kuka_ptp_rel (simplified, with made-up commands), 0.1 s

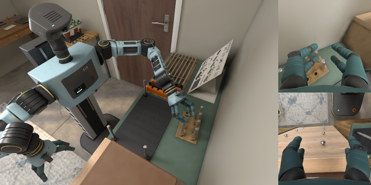R joints 136 96 -109 135 -74 111 133, 302 -341 255, 0 0 -100, 0 100 0, 112, tips 19 -66 131, 19 66 131, -19 66 131, -19 -66 131. L joints 80 49 -83 99 46 -39 134, 666 135 223, 80 -34 -50, -40 -92 0, 34, tips 19 25 131, 19 -25 131, -19 -25 131, -19 25 131. Torso joints 618. Base. Camera 707 -274 835, -41 52 -75, 83 55 -7

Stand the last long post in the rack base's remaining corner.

L: PTP_REL {A1 -0.10, A2 0.11, A3 0.07, A4 0.20, A5 -0.12, A6 -0.05, A7 0.09}
